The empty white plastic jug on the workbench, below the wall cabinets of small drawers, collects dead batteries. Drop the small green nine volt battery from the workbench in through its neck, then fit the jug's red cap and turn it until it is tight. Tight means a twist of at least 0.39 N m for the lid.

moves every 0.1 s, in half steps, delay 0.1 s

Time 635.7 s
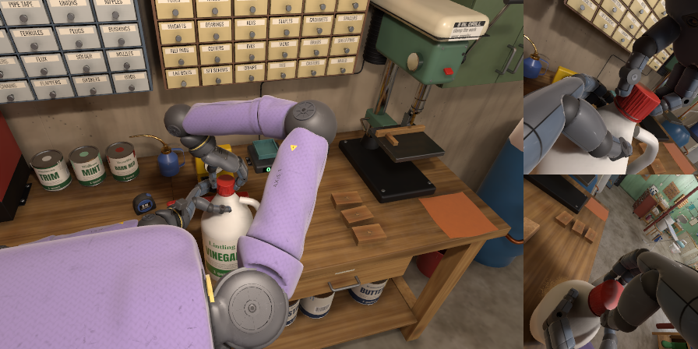C540 R480645414495600499600505492036t506513604i526565607m507565607e521583381 L478658413594525524524501403061t516497606i526420607m507420607e374652351

R497496496500530500500
Rt519534491
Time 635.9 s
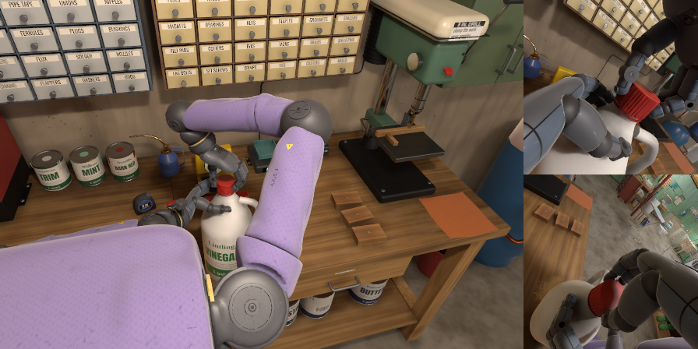C540 R480645414495600499597504477036t505514604i526565607m507565607e519583381 L478658413594525523524501403061t516497606i526420607m507420607e374652351

R499496497
Rt521534490
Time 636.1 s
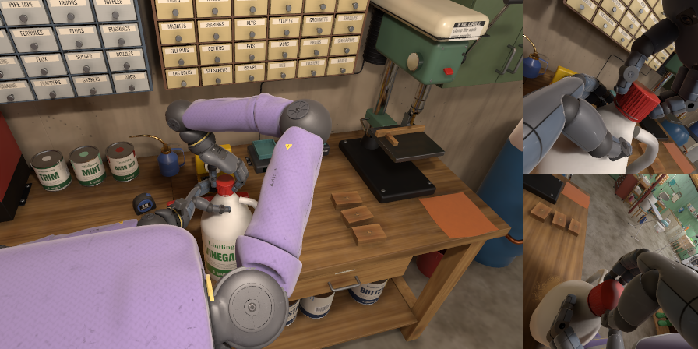C540 R480645414495600500597504476036t506514604i526565607m507565607e519583382 L478658413594525523524501403061t516497606i526420607m507420607e374652351

R499496497499502502500t512520497i500487496m500493498 Lt499485500i500511499m501507500
R499496497499498502500t500502500i500499500m500499500 Lt500499500i500501500m500501500
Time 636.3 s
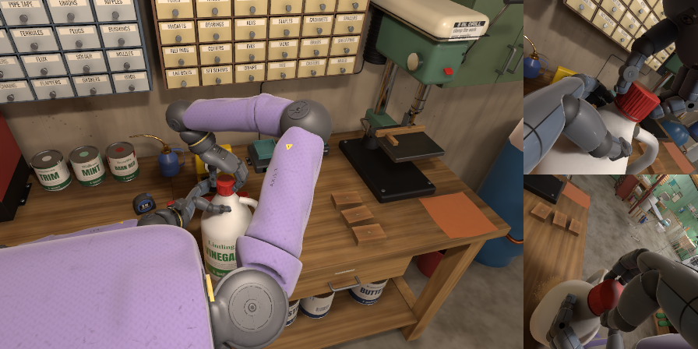C540 R480645414495600500597505476036t507513605i526565607m507565607e519583382 L478658413594525523524501403061t516497606i526420607m507420607e374652351

R498496499499496502500t498498500i500502500m500502500 Lt500502500i500498500m500498500
R498496499500494500500t499497500i500504500m500504500 Lt500504500i500496500m500496500
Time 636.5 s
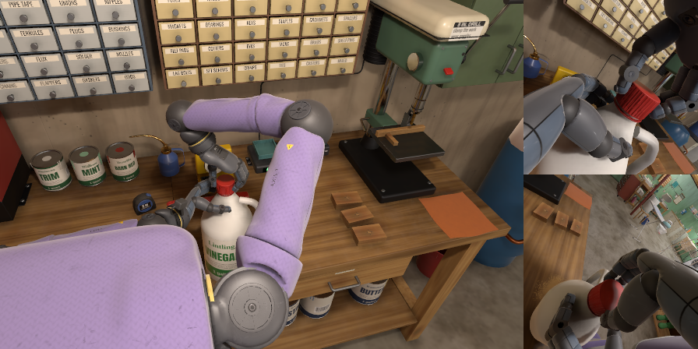C540 R480645414495600499598505478038t505512604i526566607m507566607e519583381 L478658413594525523524501403064t517498606i526419607m507419607e374652351

R497492496500494500500t503491500i500508500m500509500 L496500495t499509499i500492500m500491500
R497482496500496500500t507482500i500517500m500520500e497484494 L486496493t500514498i500491500m500489500
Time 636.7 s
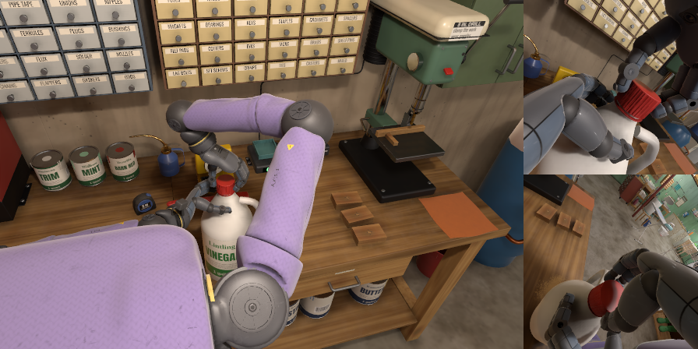C540 R480645414495600499598505481043t505510604i526568607m507568607e520583381 L478659413594526524525500403069t517501606i526416607m507416607e374652351

R499468497500494500500t509486501i500513500m500514500e494468486 L472488490t500510498
R497450496502486501500t508493501e497464480 L452482484t501505499m500497500
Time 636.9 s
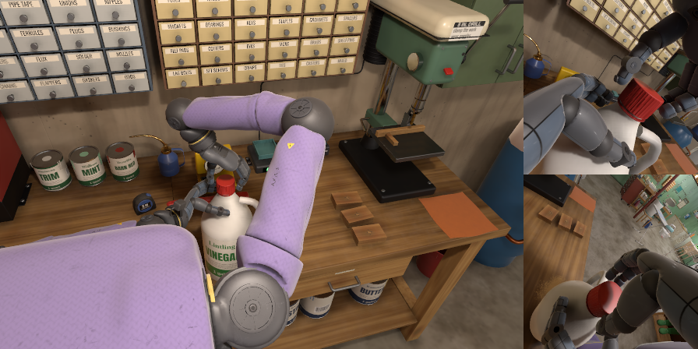C540 R480643414494600499598505483064t509499605i526579607m507579607e519582381 L476659413593526525525500403082t516510604i526409607m507409607e373652351

R498436495500480500500t506500501m500501500e504468479 L436480480t501500500
R499426497500480500500e504468479 L426476478t500499500e429508486
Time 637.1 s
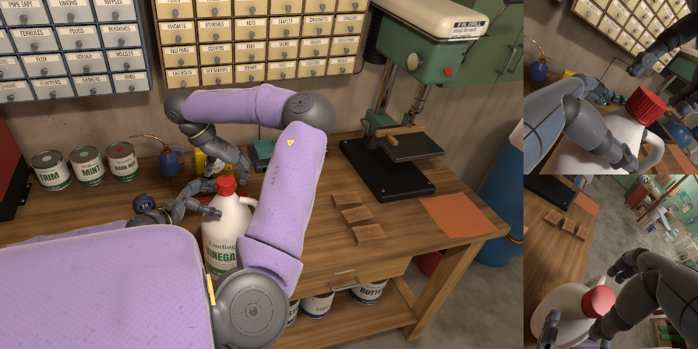C540 R480637414494600499599506489072t514496605i526583607m507583607e519577378 L471657411593526525526500403082t517512604i526408607m507408607e368652351

R499428497500482500500e498462474 L426476478e430508482
R499440497500484500500t501501500e495464475 L434482479e436500485
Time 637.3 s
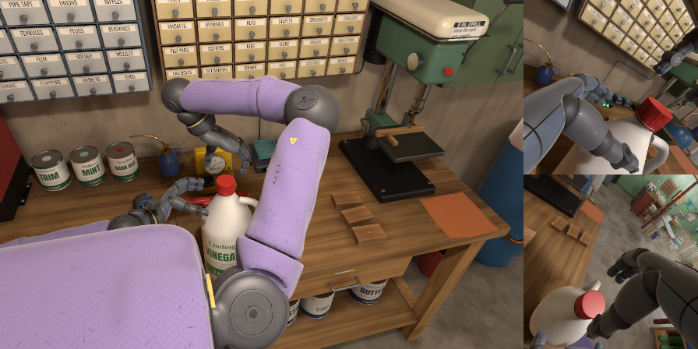C540 R480629414494600499600506496071t516496606i526583607m507583607e520574376 L462655409593526525526500403082t517511604i526408607m507408607e361653350

R499460497501488498500 L456484484e455494490
R499480497 L480492492e479496496
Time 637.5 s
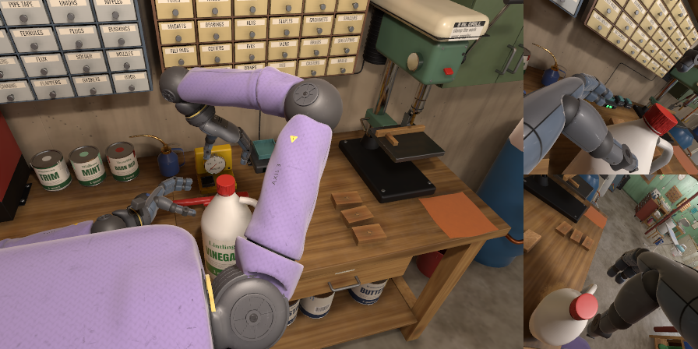C540 R480624414494600498600506502070t516497606i526583607m507583607e520570373 L456653407593526525526500403082t517511604i526408607m507408607e353653348

R499494497500498500500
hold
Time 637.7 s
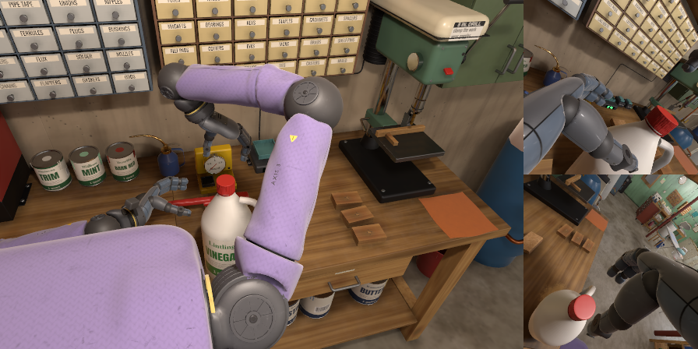C540 R480623414495600498600505503070t516497606i526583607m507583607e520568372 L455653407593526525526500403082t516511604i526408607m507408607e351652347

hold
hold
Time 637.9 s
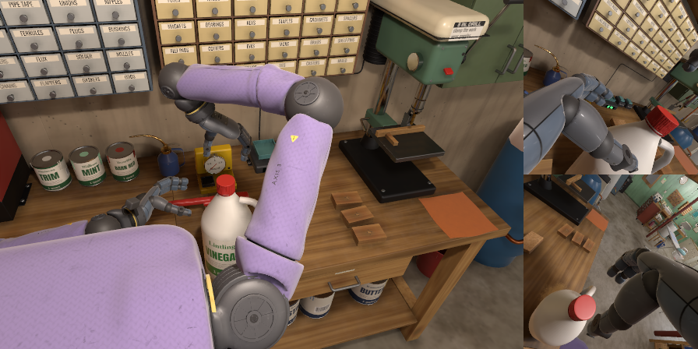C540 R480623414495600498600505504070t516497606i526583607m507583607e520569372 L455653407593526525526500403082t516511604i526408607m507408607e351652347

hold
hold
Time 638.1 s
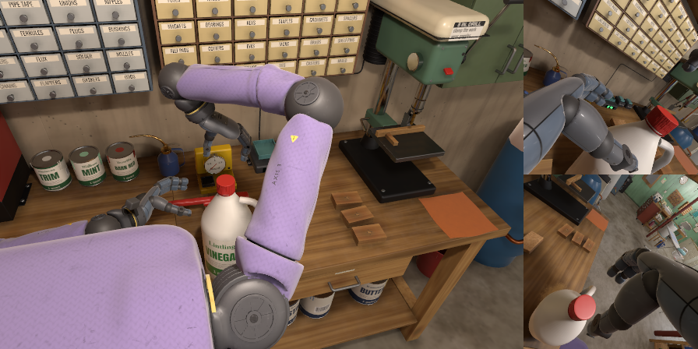C540 R480623414495600498600505504070t516497606i526583607m507583607e520569372 L455653407593526525526500403082t516511604i526408607m507408607e351652347

hold
hold
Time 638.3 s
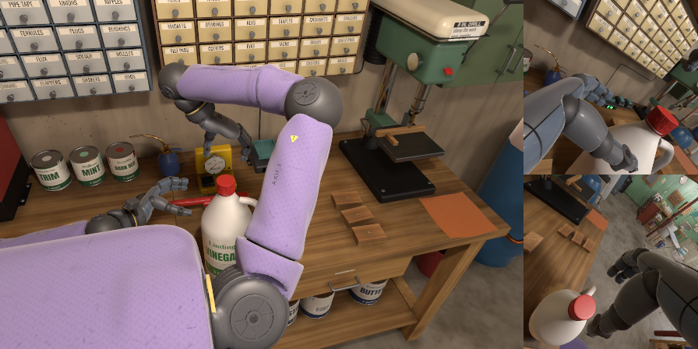C540 R480623414495600498600505504070t516497606i526583607m507583607e520569372 L455653407593526525526500403082t516511604i526408607m507408607e351652347

hold
hold
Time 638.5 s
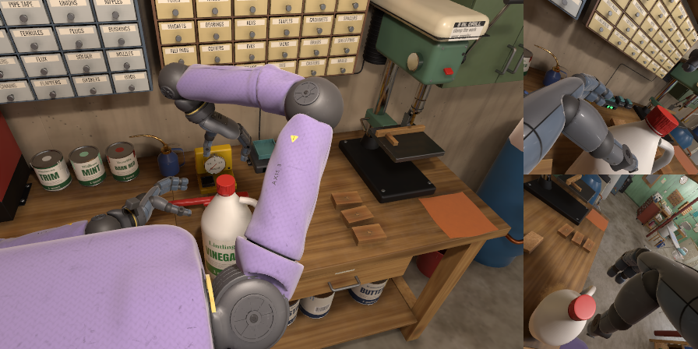C540 R480623414495600498600505504070t516497606i526583607m507583607e520569372 L455653407593526525526500403082t516511604i526408607m507408607e351652347

done
